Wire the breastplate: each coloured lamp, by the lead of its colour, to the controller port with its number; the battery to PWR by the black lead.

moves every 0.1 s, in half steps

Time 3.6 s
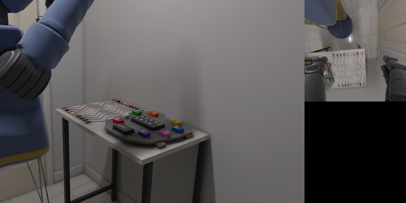C515 R371537616500600499443500582152t500408677i515590678m485590678e450435537

R498498499
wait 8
Rt500501500i500499500m500499500
R498502499t500509500i500491500m500491500
R498506499t500512500i500488500m500488500
Rt500511500i500489500m500489500
Rt500508499i500490499m500490499
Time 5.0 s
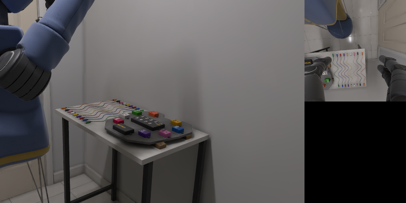C515 R371538616500600499443500582134t500421677i515577679m485577679e450436538

Rt500507499i500489499m500489499
Rt500506500i500489500m500489500
Rt500506500i500488500m500488500
Rt500507500i500488500m500488500
Rt500508500i500488500m500488500
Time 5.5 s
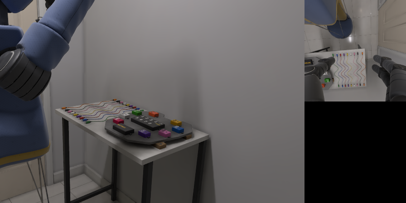C515 R371538616500600499443500582105t500431677i515559678m485559678e450436538

R498498499t500508500i500488500m500488500
Rt500509500i500488499m500488499
Rt500509500i500488494m500488494
Rt500510500i500488488m500488488
R498498499t500510500i500487484m500487484
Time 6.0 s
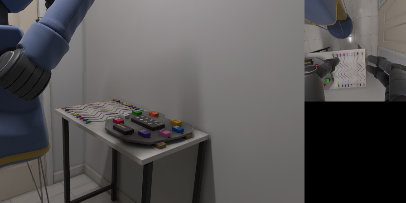C515 R371538616500600499443500582072t500445677i515540670m485540670e450436538

Rt500510499i500489488m500489488
R499498498t500512491i500490493m500490493
R502498499t500512487i500490498m500490498 B499500501
R506498500500502500500t500512484i500487499m500487499 B498501503
R510498499t500511489i500489500m500489500 B497501504
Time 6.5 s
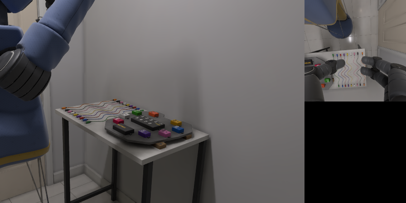C515 R371538616500600499443500582040t500462664i515525660m485525660e450436538

R516498500500502500500t500508494i500495500m500495500 B496502505
R520500499500502500500t500507499i500497500m500497500 B495502507
R525500500500504500500t500505500i500498500m500498500 B494502508
R527498501t500505500 B493502509
R533498500499504498500t500507500 B492503510
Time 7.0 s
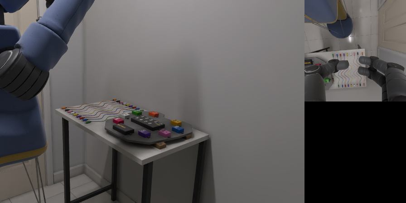C515 R371538616499600499443500582021t500473659i515517660m485517660e450436537

R535498501499506498500t500507500 B491504512
R537498501500506500500t500506500 B490504513
R542498501500506500500t500501500i500499500m500499500e526500481 B489504514
R546498500t500504497i500496498m500496498 B488504514
R548498500501506498500t500502500i500501500m500501500 B488504515
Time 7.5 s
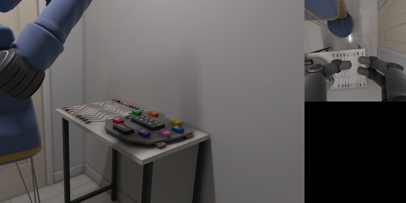C515 R371538616499600499443501582012t500481657i515515659m485515659e449437536

R550498501502506499500i500501500m500501500 B488504516
R557500504500508500500 B487505518
R559500503500508500500 B486505519
R559498503499508498500 B485505519
R560498501499508498500e531500475 B485506519
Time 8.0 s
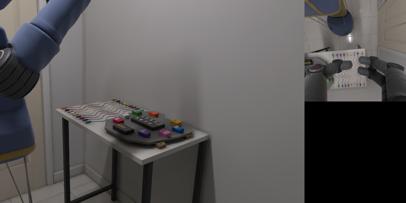C515 R372538616499600499443500582013t500481659i515517660m485517660e449438536

R562498500499508498500 B484506520
R563498502500508500500 B484506521
R567498503500508500500 B483506521
R567498503499508498500 B483506521
R566498501499508498500 B483506522
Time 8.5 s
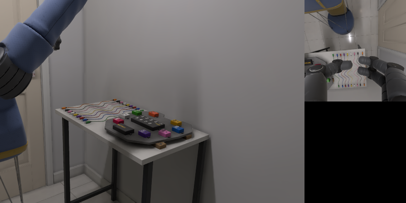C515 R371538616499600499443501582013t500481659i515517660m485517660e447439534

R566498501501510498500e534502472 B483506522
R569498503502510499500e536502472 B483506522
R569498503499508498500 B483506522
R569498503499508498500 B483506522
R567500503499508498500 B483506522
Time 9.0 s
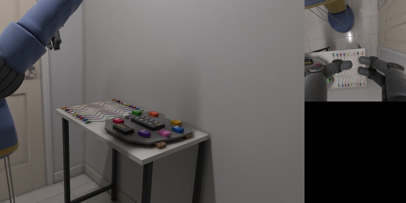C515 R372538616500600499443500582013t500481659i515517660m485517660e444440532

R565498502500508500500 B484506521
R566498501500510500500 B484506521
R566498501500510500500e531504475 B484505521
R563498502499508498500 B484505521
R560498501501508498500 B484506520
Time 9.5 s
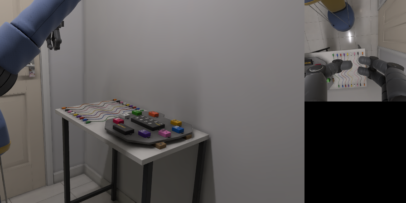C515 R372538616499600499443500582013t500481659i515517660m485517660e442442531

R559498503501508498500 B485506519
R557500504499508498500 B485505519
R554498502500506500500 B486505518
R554498500500506500500e525504479 B487505517
R552498501499506498500 B488505516
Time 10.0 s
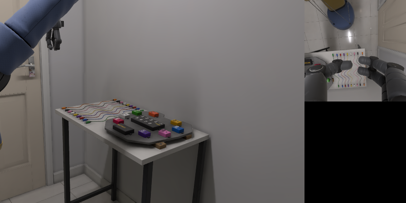C515 R372538617499600499443500582013t500481659i515517660m485517660e440443529

R546498500499506498500 B488504516
R542498501499506498500 B488504515
R539498500500506500500 B489504514
R535498501502506499500 B491503512
R533498502 B492503511
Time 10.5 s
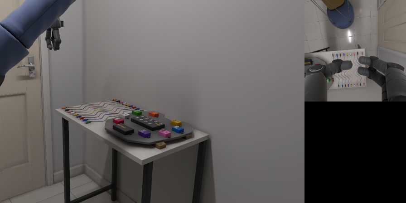C515 R371538617499600500443500582013t500481659i515517660m485517660e438445528

R529498501499504498500 B492503510
R525498500 B493503509
R518496499500504500500e508500492 B494502508
R516496500 B495502506
R515498500 B496501505
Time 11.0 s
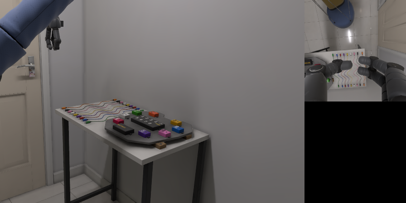C515 R371538617499600499443500582013t500481659i515517660m485517660e436445527

R510498499 B497501504
R504498501499502498500
R500498500
hold
hold
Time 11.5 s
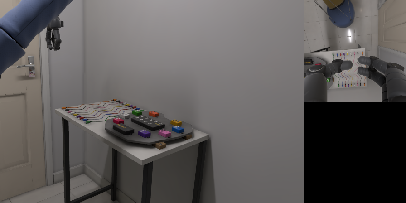C515 R372538617500600499443501582013t500481659i515517660m485517660e436445527

hold
hold
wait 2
Re505500505
R498500499e508496506
Re508496508
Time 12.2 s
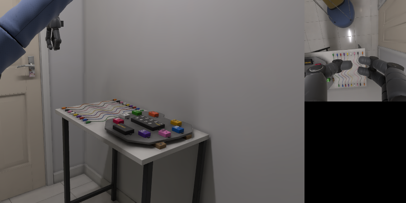C515 R372538617500600499443501582013t500481659i515517660m485517660e436444527

Re508496508
Re508494508
Re510492508
Re511492510
Re511490512
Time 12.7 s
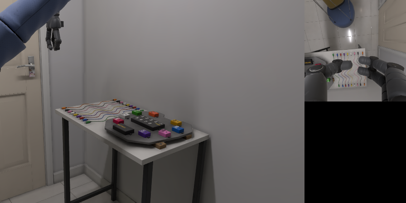C515 R372538617500600499443501582013t500481659i515517660m485517660e438442529

Re511490512
Re511488512
Re512488513
Re514486513
Re514486513
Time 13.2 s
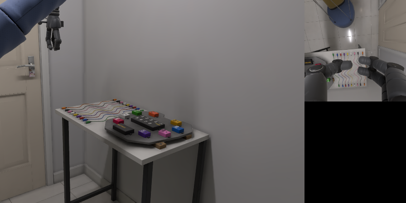C515 R372538617500600499443501582013t500481659i515517660m485517660e440437532

Re512484515
Re512482515
R496498499e512482515
Re512484515
Re512484515
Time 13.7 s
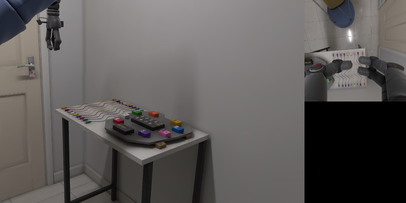C515 R372538617500600499443501582013t500481659i515517660m485517660e443432535

Re512484515
Re512484515
R498500499e510484516
Re510484516
Re510484516
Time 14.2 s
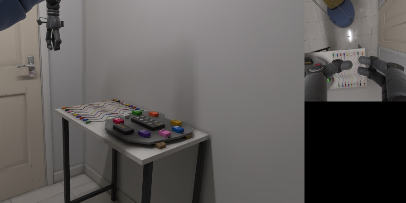C515 R372538617500600499443501582013t500481659i515517660m485517660e445427539

Re510484516
Re510484516
Re508484516
Re508484514
Re508484514
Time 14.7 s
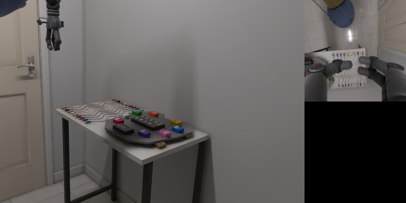C515 R372538617500600499443501582013t500481659i515517660m485517660e446421543

Re508486516
Re508484516
Re508484514
Re506486515
Re506486515
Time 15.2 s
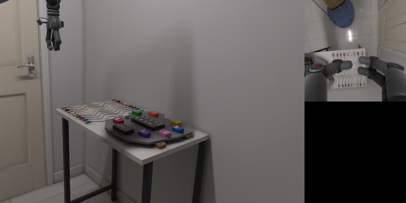C515 R372538617500600499443501582013t500481659i515517660m485517660e448416547

Re506484515
Re506486515
Re506488515
R498496499e506486515
Re504484515
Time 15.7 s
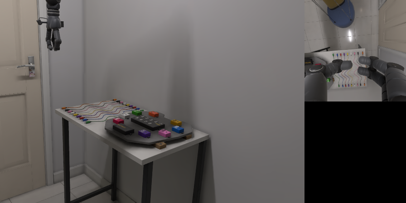C515 R372538617500600499443501582013t500481659i515517660m485517660e448411551

Re504484515
Re504488514
Re505492511
Re504494509
Re502492508
